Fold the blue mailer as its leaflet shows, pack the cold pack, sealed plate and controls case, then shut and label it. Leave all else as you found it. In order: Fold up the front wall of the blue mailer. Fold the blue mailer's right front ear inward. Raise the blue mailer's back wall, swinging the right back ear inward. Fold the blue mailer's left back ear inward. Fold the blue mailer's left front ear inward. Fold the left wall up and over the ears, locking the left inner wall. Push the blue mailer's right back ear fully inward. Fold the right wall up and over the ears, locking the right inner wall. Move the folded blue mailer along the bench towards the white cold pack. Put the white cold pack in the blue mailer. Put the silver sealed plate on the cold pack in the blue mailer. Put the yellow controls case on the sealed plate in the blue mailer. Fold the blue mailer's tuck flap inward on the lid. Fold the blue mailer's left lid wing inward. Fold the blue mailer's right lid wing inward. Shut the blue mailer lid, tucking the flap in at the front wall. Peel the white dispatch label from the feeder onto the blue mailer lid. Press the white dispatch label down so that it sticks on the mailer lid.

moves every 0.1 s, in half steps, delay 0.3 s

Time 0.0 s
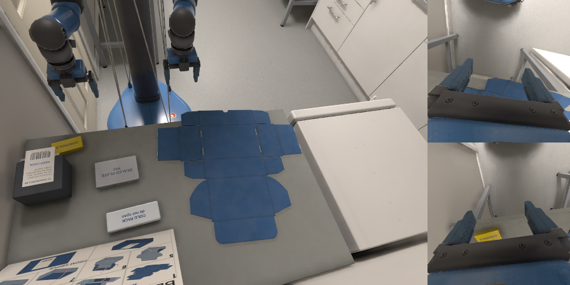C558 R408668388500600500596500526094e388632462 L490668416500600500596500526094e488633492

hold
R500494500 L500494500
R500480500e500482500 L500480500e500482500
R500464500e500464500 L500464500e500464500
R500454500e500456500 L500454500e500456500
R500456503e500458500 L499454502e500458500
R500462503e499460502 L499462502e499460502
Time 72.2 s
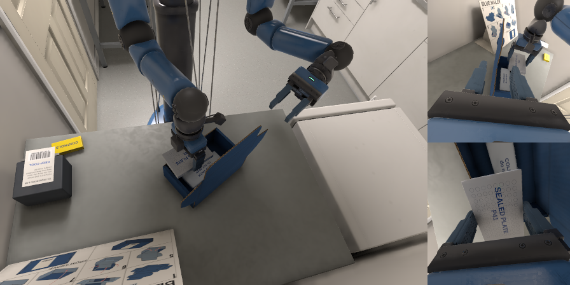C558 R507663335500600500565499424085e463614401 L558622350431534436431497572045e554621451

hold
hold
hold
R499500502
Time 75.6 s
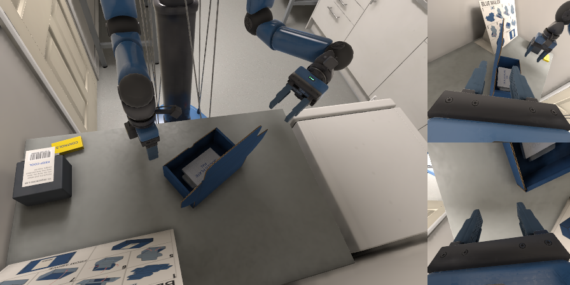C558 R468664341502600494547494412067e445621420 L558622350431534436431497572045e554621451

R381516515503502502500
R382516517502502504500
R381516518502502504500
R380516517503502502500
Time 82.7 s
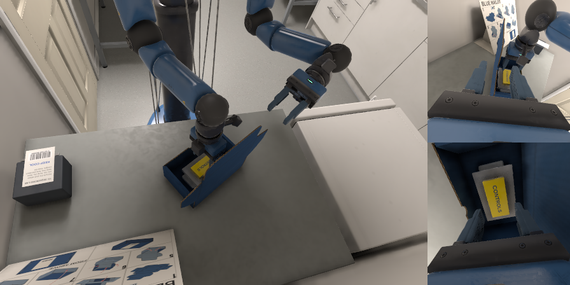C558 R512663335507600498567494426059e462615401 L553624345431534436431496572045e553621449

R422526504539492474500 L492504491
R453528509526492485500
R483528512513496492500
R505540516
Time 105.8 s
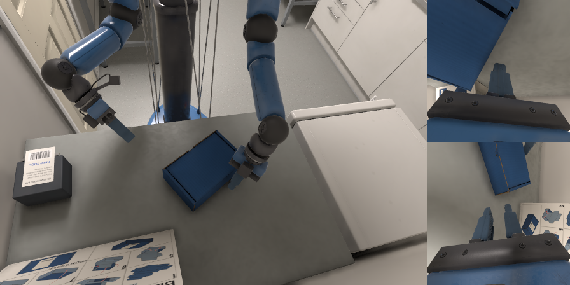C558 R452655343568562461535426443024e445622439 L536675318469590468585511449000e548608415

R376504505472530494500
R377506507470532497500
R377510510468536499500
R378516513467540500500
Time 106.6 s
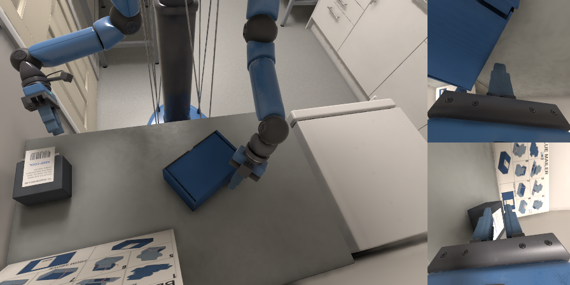C558 R400659346542529414507404472024e444622433 L535675318469590468585511449000e548608415

R488544479490510500500
R499530484494504501500
R499510494
hold
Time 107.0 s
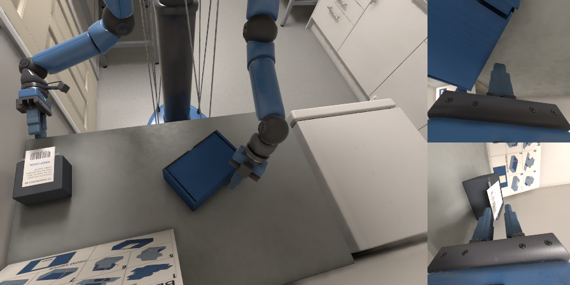C558 R390667344528518406505402483024e439622430 L535675318469590468585511449000e548608415

hold
hold
hold
R507504480
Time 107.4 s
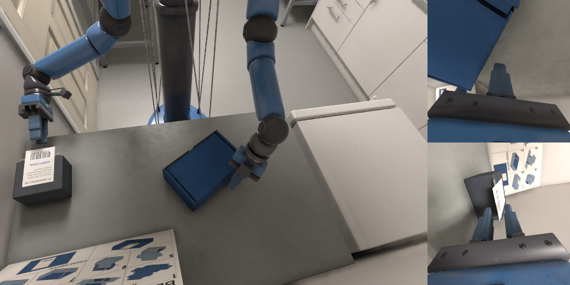C558 R390669343528517405505401484024e438622430 L535675318469590468585511449000e548608415

R512508461
R510506460
R509504472
R506502485
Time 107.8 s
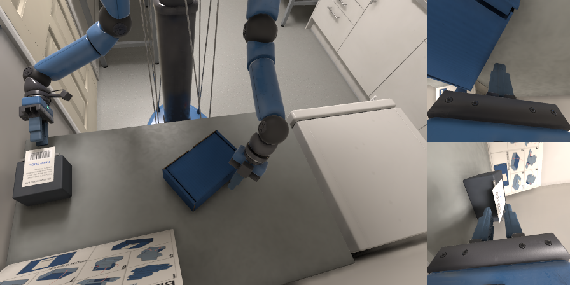C558 R391669340528517406505401484024e437622430 L535675318469590468585511449000e548608415

hold
hold
R499500502500500500475
hold
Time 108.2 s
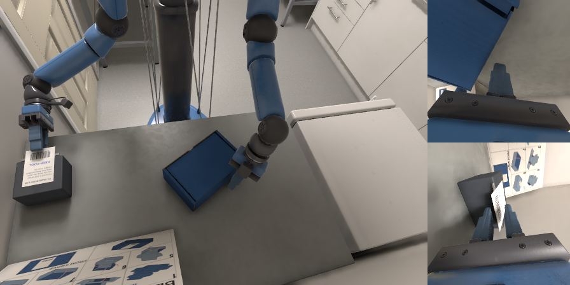C558 R393670335528517406505401484024e436622428 L535675318469590468585511449000e548608415

R500498500
R500498500
hold
hold
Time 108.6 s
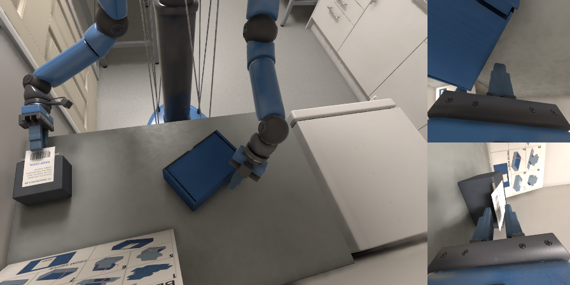C558 R393670335528517406505401484022e436622428 L535675318469590468585511449000e548608415

hold
hold
R502458504 L514454501501498498500
R508416506503498502500 L526412502503494500536
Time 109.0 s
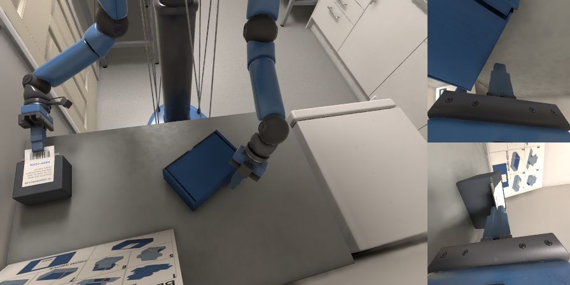C558 R393670335528517405505401484000e436622428 L536675318469590468585511449000e548608415

R525422506502494504500 L528416503506476499500
R546452499502488504500 L521448506511456498500
R578474489503478502500 L510474503515448496500
R607482481502470501500 L504492501515446496500
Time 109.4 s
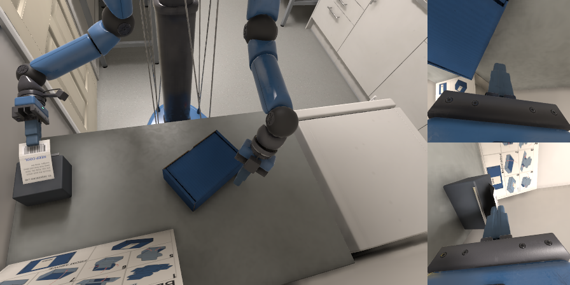C558 R394659335529518406506402483000e440622431 L539664318471590468587512453000e549608416

R621492479501468498500 L503498502514444495500
R626496479500466497500 L502496507514444495500
R626500485498466496500 L502492517515444496500
R626500489498470496500 L498490526515444496500
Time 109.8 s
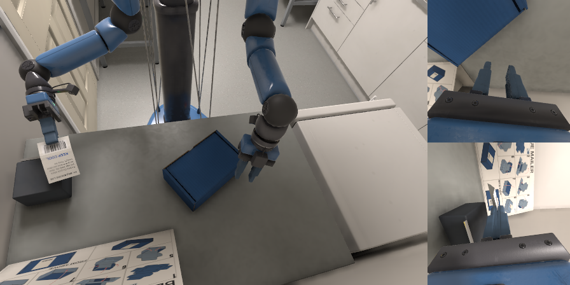C558 R416653332547521414511402482000e445622436 L541659319488595470599512497036e546609416

R626502492498474496500 L494488535514444495500
R624504495498476496500 L488486543512444497500
R622506501500482497500 L484488551514446498500
R622504507500488500500 L484490551515448496500
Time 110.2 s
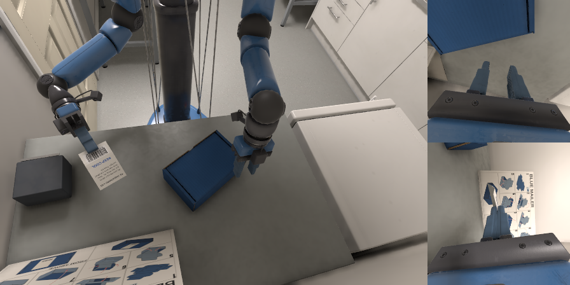C558 R444653329565518427512402486000e445622438 L541657324502598478592507540036e543609416

R623502513 L489494532510468497500
R620500517500498500500
R619498522502500501500 L502498501502498501500
R616498525500504503500
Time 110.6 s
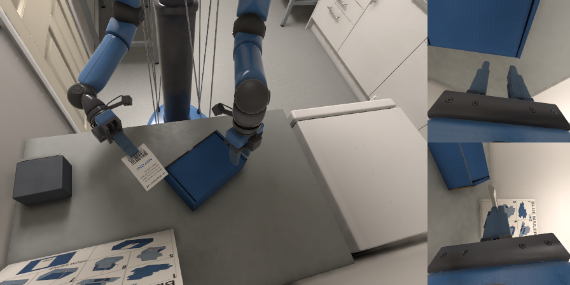C558 R468654329572518433513402487000e445622442 L538655333510599489573500568036e540610418

R614498525500508503500
R606498525502508504500
R565498517502506501500
R522498507
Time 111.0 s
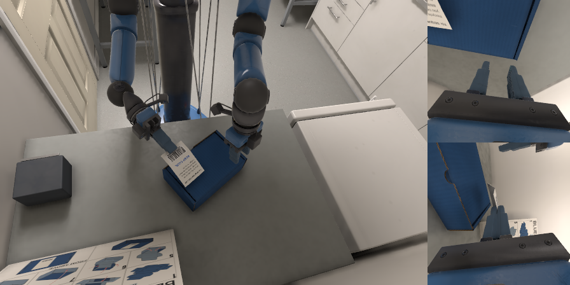C558 R497654335570520431514402486000e438620450 L538654333510599490572500569036e540609418

R503500500500500500500
hold
hold
R499520502 L467508480
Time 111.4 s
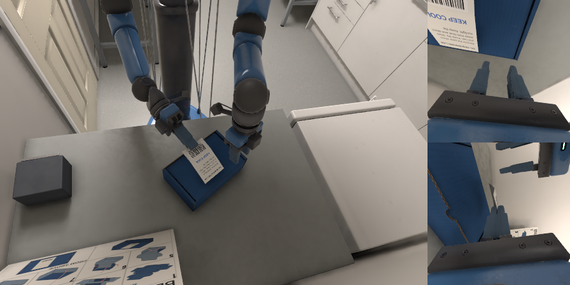C558 R505654337568521430514402485000e434620449 L538654333510599490572500569036e540609418

R499538502 L437518460
R497542500503500502500 L427522450
R496538499506500505500 L432524454
R496532502508500509500 L450524467
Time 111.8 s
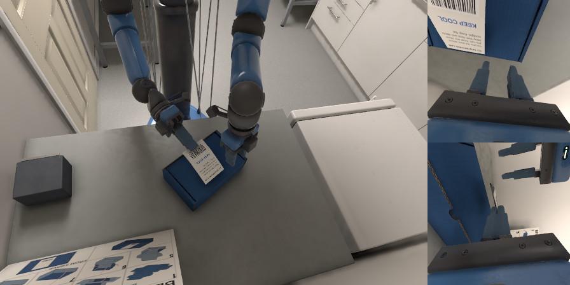C558 R505657337568521430514402485000e435620449 L533656331510599490572500569036e539608416

R496524505508500509500 L473524482
R498518506507500508500 L489532494
R499516504 L496540499
R500510503502500501500 L500540500
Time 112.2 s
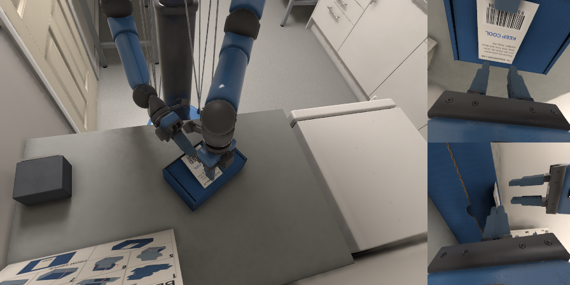C558 R504664337567527431519404481000e435621447 L521661322510599491572499569036e533601406

R499504502502500501513 L500534500
L498520499
R500498500
hold
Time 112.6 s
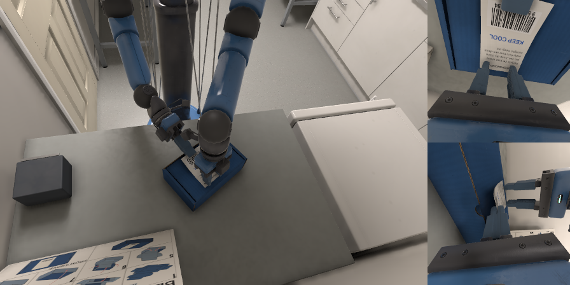C558 R504667338566531432521405478000e436621447 L520670321510599490572500569035e532598404

hold
hold
hold
hold
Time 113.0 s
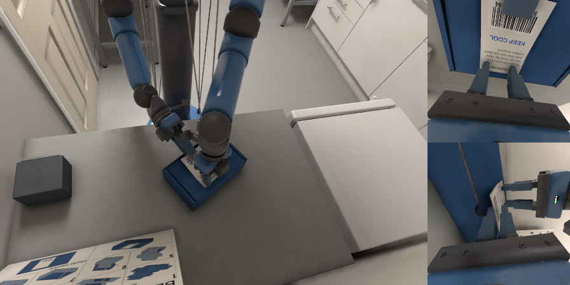C558 R504667338566531432521405478013e436621447 L520670321509599490572500569036e532598404

hold
hold
R500502497
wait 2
R500500497
hold
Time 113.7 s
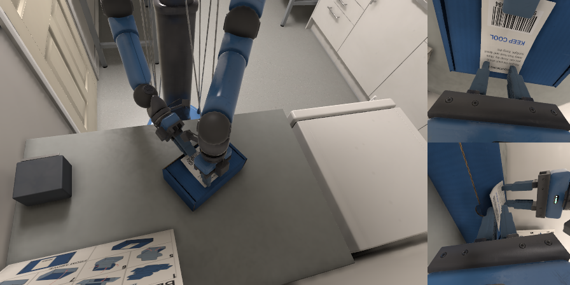C558 R504667338566531432522405478013e435621447 L520670321510599490572500569036e531598404

R497500500
R483494512
R469488522 L499506502
R465490514502500501500 L496492505
R464492495503500502500 L490476513
R448492469506500505500 L474476528
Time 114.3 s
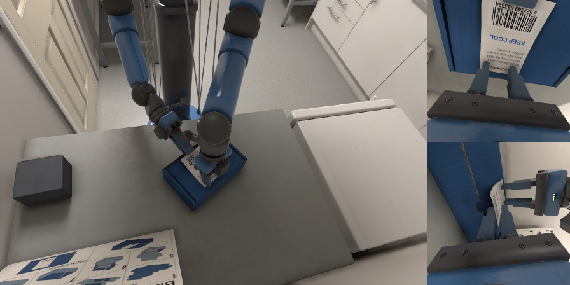C558 R502666340566531432522405478013e435620448 L520670321510599490572500569036e531598404

R431494448508500509500 L462494541
R421494438508502509500 L473518530
R418494436510502510500 L490532510
R418496433512500511500 L499524502
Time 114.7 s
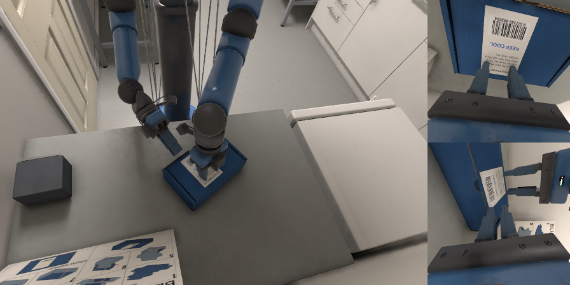C558 R489664335565536433525407474013e439620450 L515667327510599490572500569036e530603410

R423496437510500510500 L498506499
R453498459 L496490502
R485500486503502502500 L490474510
L474474528
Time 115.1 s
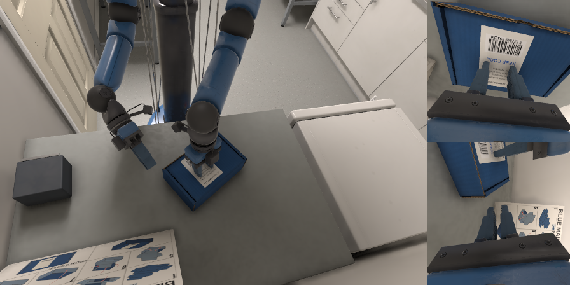C558 R472663321562546436532411467013e442622437 L514671328510599490572500569036e530603410

L462490544
L472516534
L489534512
L498528499
